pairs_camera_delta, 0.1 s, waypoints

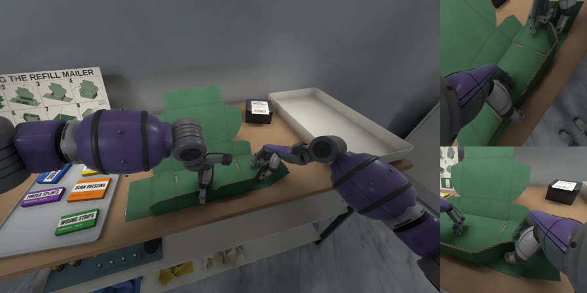R 125 80 586, -53 73 43, -28 -63 73, 27, tips 14 17 124, 15 75 125, 6 43 75, -10 40 66. L -43 133 515, -4 93 36, -13 36 -93, 68, tips 15 -5 125, 21 -88 126, 4 -89 126, -12 -89 121. Base. Head -4 42. Camera 475, 0 -74 -67

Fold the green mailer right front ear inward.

R: position x=-63 y=-4 z=+2 rotation rx=-7.8 ry=+2.0 rz=-1.6 grip=-2 thumb thumb_x=+1 thumb_y=+3 thumb_z=+0 index index_x=+0 index_y=+0 index_z=+0 middle middle_x=+0 middle_y=+1 middle_z=+0 ring ring_x=+0 ring_y=+0 ring_z=+0 | L: position x=-2 y=+12 z=+6 rotation rx=-2.3 ry=-0.6 rz=+0.5 grip=+8 thumb thumb_x=+0 thumb_y=-1 thumb_z=+0 index index_x=+2 index_y=-18 index_z=-4 middle middle_x=+0 middle_y=-1 middle_z=+0 ring ring_x=+0 ring_y=+0 ring_z=+0 | base forward=+0 left=+0 turn_left=+0.0 | head pan=+0.4 tilt=+0.0
